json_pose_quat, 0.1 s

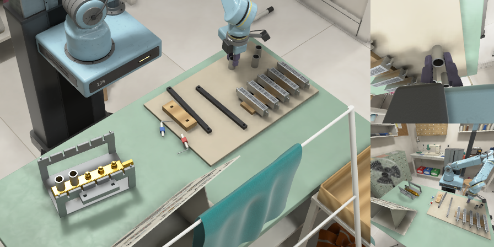R 466 271 47, 0 0 -100, -98 21 0, 21. Camera 1408 -803 1369, -48 45 -75, 66 75 3
{"arm": {"position": [0.466, 0.271, 0.047], "rotation": [0.000, 0.628, -0.778, 0.001], "gripper": 0.021}}

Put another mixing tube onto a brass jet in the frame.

{"arm": {"position": [0.470, 0.240, 0.054], "gripper": 0.000}}
